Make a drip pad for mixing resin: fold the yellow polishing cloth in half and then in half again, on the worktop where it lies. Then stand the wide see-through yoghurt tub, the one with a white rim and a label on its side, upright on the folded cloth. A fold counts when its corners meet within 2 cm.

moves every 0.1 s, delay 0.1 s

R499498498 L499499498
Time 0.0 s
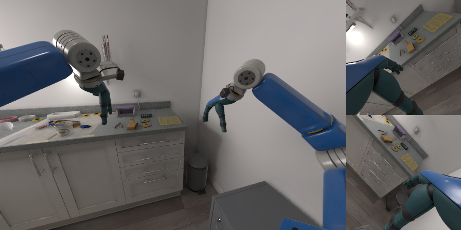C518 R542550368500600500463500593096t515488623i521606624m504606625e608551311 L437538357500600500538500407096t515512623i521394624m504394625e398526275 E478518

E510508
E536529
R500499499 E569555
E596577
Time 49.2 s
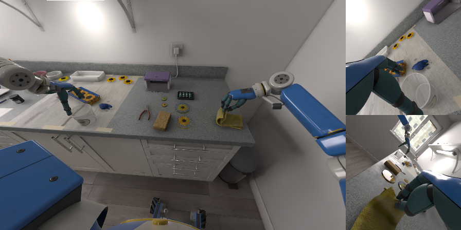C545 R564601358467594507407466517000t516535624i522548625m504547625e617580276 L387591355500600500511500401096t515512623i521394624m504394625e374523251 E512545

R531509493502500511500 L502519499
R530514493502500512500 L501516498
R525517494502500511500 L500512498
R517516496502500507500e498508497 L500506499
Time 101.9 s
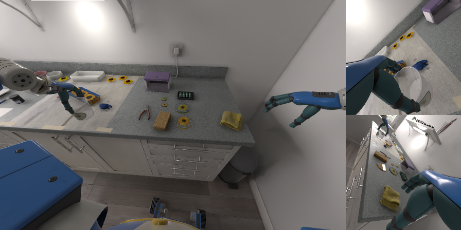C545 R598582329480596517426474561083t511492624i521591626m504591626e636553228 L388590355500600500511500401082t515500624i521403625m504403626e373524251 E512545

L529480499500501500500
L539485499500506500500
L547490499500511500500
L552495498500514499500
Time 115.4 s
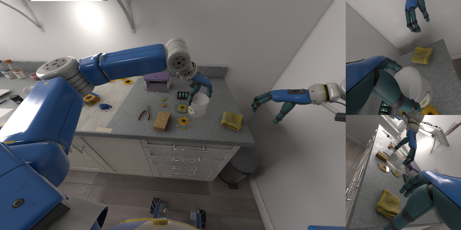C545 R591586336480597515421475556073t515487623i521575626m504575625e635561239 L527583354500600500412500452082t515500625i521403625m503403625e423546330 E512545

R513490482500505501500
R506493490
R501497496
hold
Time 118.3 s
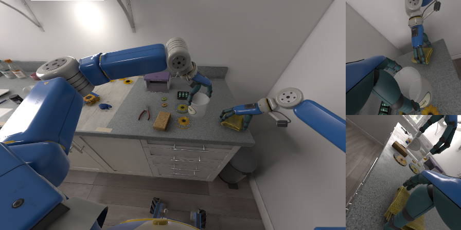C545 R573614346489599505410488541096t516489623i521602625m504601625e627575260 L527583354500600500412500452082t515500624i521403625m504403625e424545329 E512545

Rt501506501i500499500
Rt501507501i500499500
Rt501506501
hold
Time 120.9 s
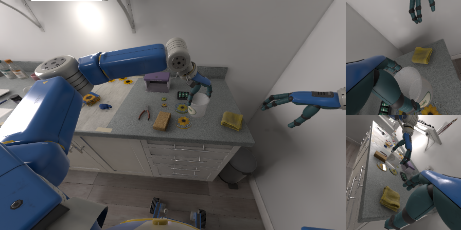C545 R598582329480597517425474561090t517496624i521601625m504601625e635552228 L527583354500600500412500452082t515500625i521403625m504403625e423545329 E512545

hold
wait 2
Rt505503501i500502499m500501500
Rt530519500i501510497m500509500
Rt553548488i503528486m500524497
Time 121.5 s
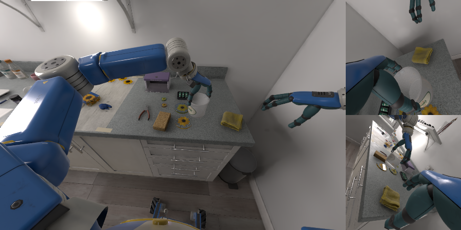C545 R598582329480597516426474562090t518496625i521601625m504601625e635552228 L527583354500600500412500452082t515500625i521403625m504403625e423545329 E512545

Rt552573469i505536477m500540486
Rt520584454i505531476m500537483
Rt489568459m500527482
Rt479540474
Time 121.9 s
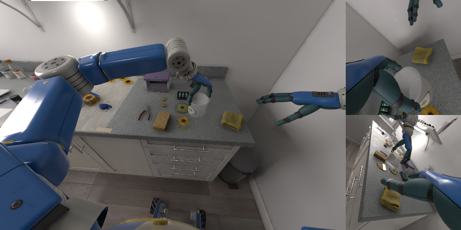C545 R598582329480597516425474562059t578564600i525636605m504639615e635552228 L527583354500600500412500452082t515500625i521403625m504403625e423545329 E512545

Rt486515491i501501499m500504496
Rt493499505i501492508m500481513
Rt493489513i502481517m501424518
Rt485482517i502475519m501394482
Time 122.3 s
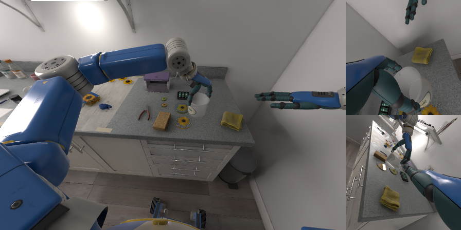C545 R598582329480597516425474562027t558602576i527641600m504647608e635552227 L527583354500600500412500452082t515500625i521403625m504403625e423545329 E512545

Rt477480514m501414446
Rt480486507i501489506m501460442
Rt488493503i500490504
Rm500500491
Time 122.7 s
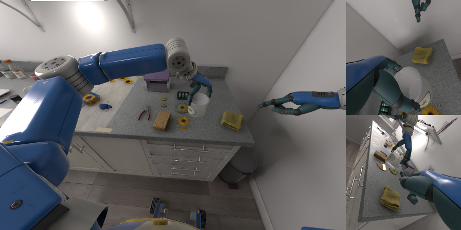C545 R598582329480597516425474561000t536582594i529617618m505540574e635552227 L527583354500600500412500452082t515500625i521403625m504403625e423545329 E512545

Rt500498501m500500497
R496503497501502500500t501498500
R492511495501506501500
R488520493502510501500t500499500
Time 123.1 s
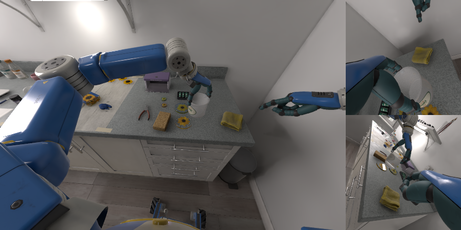C545 R597583328480597517426474562000t533579595i529610621m506540564e635552226 L527583354500600500412500452082t515500625i521403625m504403625e423545329 E512545

R483527491502513501500
R480533490502515502500
R479535490503516502500
R482530491503515502500
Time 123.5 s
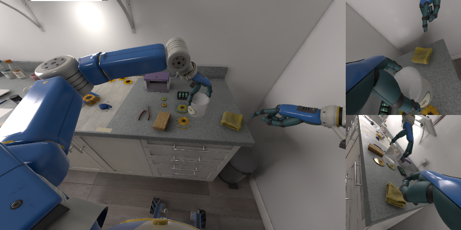C545 R591594326482596523439471574000t533578595i529610621m506540564e634545219 L527583354500600500412500452082t515500625i521403625m504403625e423545329 E512545

R487519494502510501500
R492512496501507501500
R493511497501506501500
R494510496501506500500
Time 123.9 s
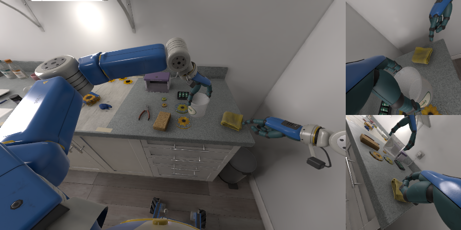C545 R586605323484595528453468582000t533578595i529610621m506540564e633539218 L527583354500600500412500452082t515500625i521403625m504403625e424545329 E512545

R493511497502506500500
R493519499501504501500
R494526500501503501500
R498524502
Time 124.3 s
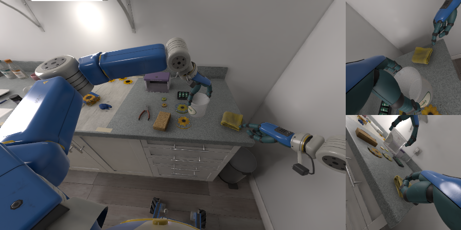C545 R583612323485594531460466585000t533578595i529610621m506540564e634544219 L527583354500600500412500452082t515500625i521403625m504403625e424545329 E512545

R501517502
R500508501
hold
hold
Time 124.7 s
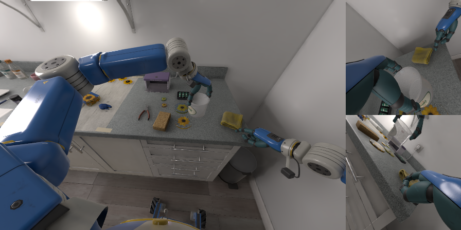C545 R583620324485594532461465585000t533578595i529610621m506540564e635555218 L527583354500600500412500452082t515500625i521403625m504403625e423545329 E512545

hold
R501498501
R503497504
R503497506
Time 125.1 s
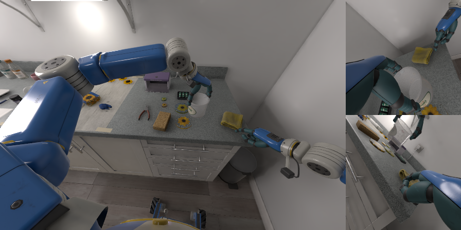C545 R583620324485594532461465585000t533578595i529610621m506540564e635555219 L527583354500600500412500452082t515500625i521403625m504403625e423545329 E512545

R503497506
R503497505
R503497504
R501498503
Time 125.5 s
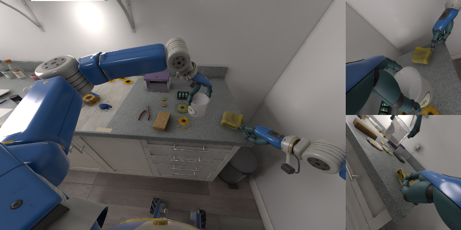C545 R585619327485594532461465585000t533578595i529610621m506540564e635554221 L527583354500600500412500452082t515500625i521403625m504403625e423545329 E512545

hold
hold
R499498499
hold
L500498499
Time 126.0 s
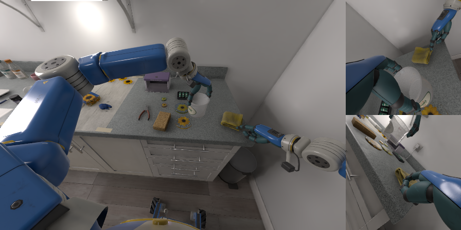C545 R586619328485594532461465585000t533578595i529610621m506540564e635555221 L527583354500600500412500452082t515500625i521403625m504403625e423545329 E512545

L508498498
L517499497
L526499497
L532499496
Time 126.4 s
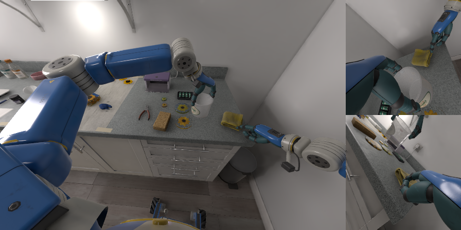C545 R586619328486594532461465585000t533578595i529610621m506540564e636554221 L532583354500600500412500452082t515500625i521403625m504403625e427545330 E512545

L538499495
L543499495
R499498498 L547498495
L549499495e548495498
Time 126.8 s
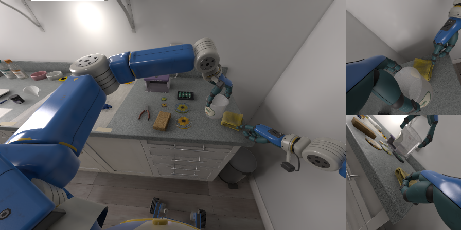C545 R586619328486594532461465585000t533578595i529610621m506540564e635554221 L550583352500600500412500452082t515500625i521403625m504403625e443545333 E512545

R500499498 L545502496
L539506498
R499498499 L529513501
R499498499 L519518503t501492501m499502500
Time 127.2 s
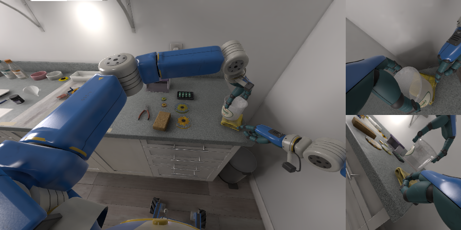C545 R586619327485594532461465585000t533578595i529610621m506540564e635554221 L568585351499600500412499452082t515500625i521403625m504403625e462544332 E512545

L511517504
L507513504
L504509502
L503506501
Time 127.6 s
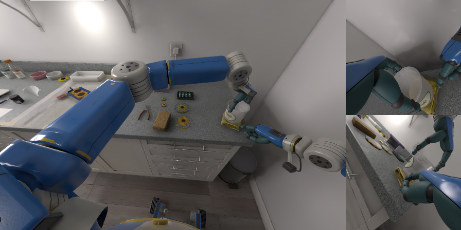C545 R586619327486594532461465585000t533578595i529610621m506540564e635553221 L574593353500600500412500452082t516500625i521403625m503403625e469548330 E512545

L502504501
L502504500
L502504500
L501503501
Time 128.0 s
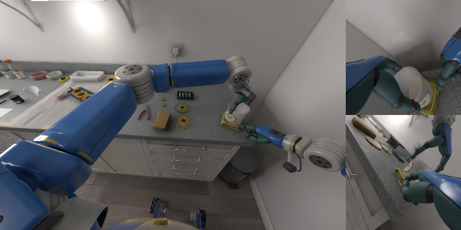C545 R586619327485594532461465585000t533578595i529610621m506540564e635553221 L575595354500600500412500452082t516500625i521403625m503403625e471550330 E512545

L500503500
L500502500
hold
L499500499
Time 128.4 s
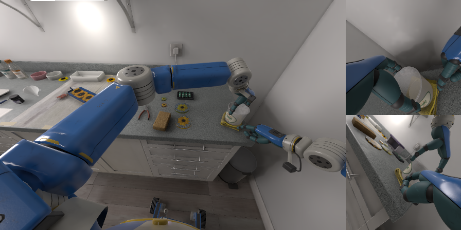C545 R586619327485594532461465585000t533578595i529610621m506540564e635553221 L576597354500600500412500452082t516500625i521403625m503403625e472551330 E512545

hold
Lt499492500
hold
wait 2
R498499500
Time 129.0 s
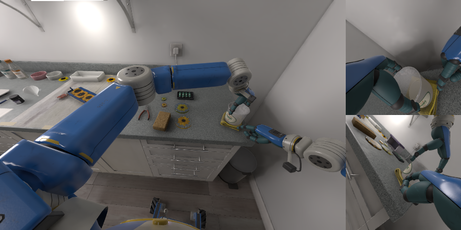C545 R586619327485594532461465585000t533578595i529610621m506540564e635553221 L576597354500600500412500452082t515500624i521403625m503403625e472551330 E512545

hold
R498499499
hold
hold
Lt500496501i500503501m500501500
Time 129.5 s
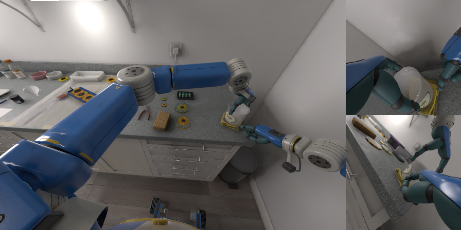C545 R586619327485594532461465585000t533578595i529610621m506540564e635554221 L576597354500600500412500452082t515500624i521403625m503403625e472551330 E512545

L498498500t500501500i500501500m500501500
Lt500502500i500498500m500498500
L499497499t500504500i500496500m500495500
Lt500511499i500491499m500490500
L499497499i500492498
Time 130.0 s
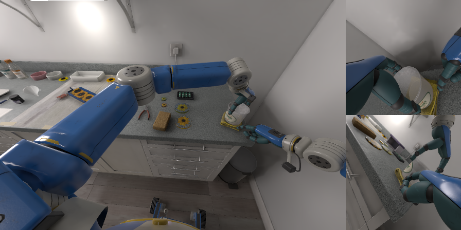C545 R586619327485594532461465585000t533578595i529610621m506540564e635554221 L576596354500600500412500452089t515504624i521399625m503400625e472551330 E512545

Li500496499m501495500
L499496499
L498489499
R498498498 L498479499t501500500
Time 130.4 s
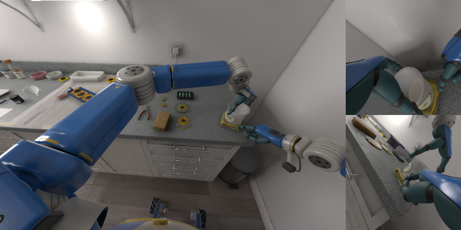C545 R586619327485594532461465585000t533578595i529610621m506540564e635554221 L576596354500600500412500452096t515513623i521393624m504393625e472551330 E512545

R495497492 L495468497
R493494485 L489461494e493477500
R497485478 L476465486e478479504
R501476476 L464474480
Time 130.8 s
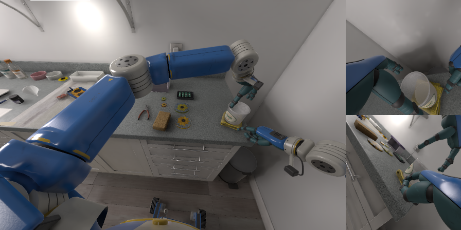C545 R585617323485594532461465585000t533578595i529610621m506540564e634551219 L573582353500600501412500452096t515513623i521394624m504393625e469544329 E512545

R499479482 L468484484
R497487489 L480492491
R501491492500500500500 L491497495
R505492492e491479497 L494498495e496501500
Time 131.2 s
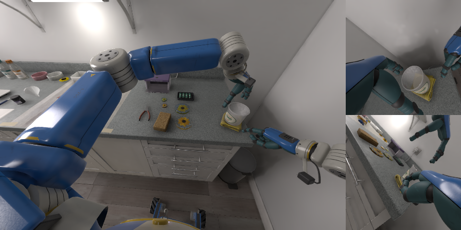C545 R586614317486594531461466585000t533578595i529610621m506540564e632537215 L563581347500600501412501452096t515513623i521394624m504393625e458542332 E512545

R504492491e493498488 L493498494e495503499
R500489492e495518478 L491496494e494503498
R499479493e499533469 L490493495
R500474491e482451504 L490494495
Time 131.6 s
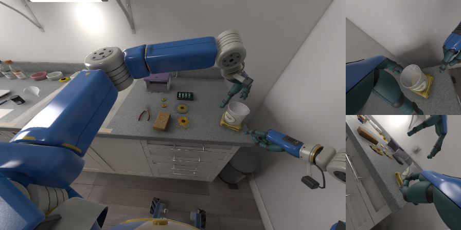C545 R588611315487594531462466586000t533578595i529610621m506540564e631536212 L559576345500600500412500452096t515513623i521394624m504393625e455539332 E512545

R498480491 L491494494
R500488491 L490496494
R503486491 L486495493
R504485490 L483493491
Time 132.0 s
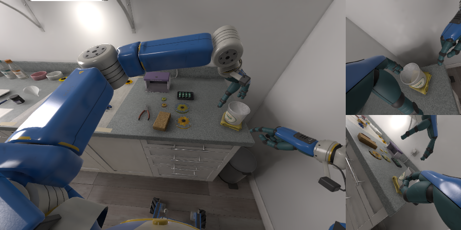C545 R588604312486594531461465585000t533578595i529610621m506540564e631546202 L556575343500600501412500452096t515513623i521394624m504393625e452539332 E512545

R501488492 L487494493
hold
Re510454575
R500500500e511500538
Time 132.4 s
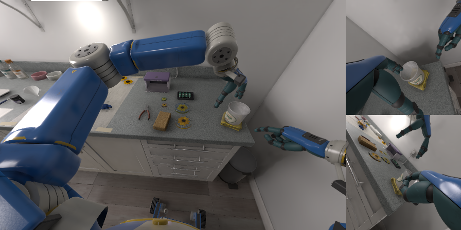C545 R589600310485594532461465585000t533578595i529610621m506540564e630551197 L552573341500600501412500452096t515513623i521394624m504393625e448538332 E512545

Re510503533
Re510504532
Re510504532
L498499499
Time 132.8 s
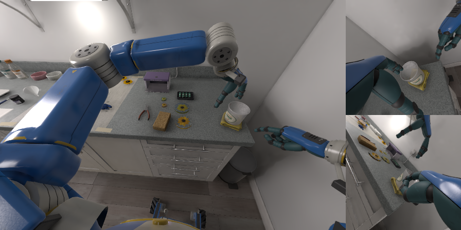C545 R589600310485594531461465585000t533578595i529610621m506540564e630551197 L552573341500600500412500452096t515513623i521394624m504393625e447538332 E512545

hold
hold
hold
hold
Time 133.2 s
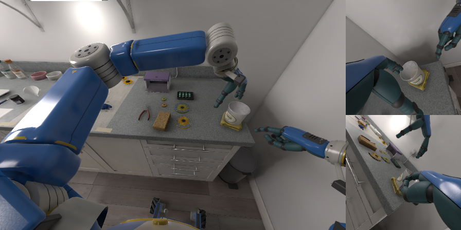C545 R590601310485594531461465585000t533578595i529610621m506540564e630551196 L552574341500600500412500452096t515513623i521394624m504393625e447538332 E512545

hold
hold
hold
hold
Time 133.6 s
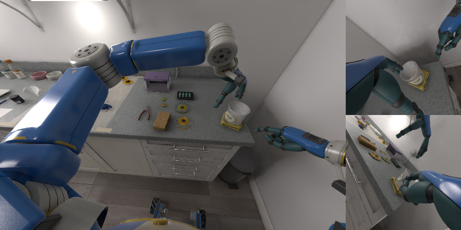C545 R590601310485594531461465585000t533578595i529610621m506540564e630551197 L552574341500600500412500452096t515513623i521394624m504393625e447538332 E512545

hold
hold
hold
hold
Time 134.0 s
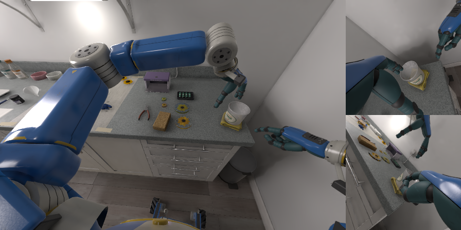C545 R590601310485594531461465585000t533578595i529610621m506540564e630551197 L552574341500600500412500452096t515513623i521394624m504393625e447538332 E512545

done
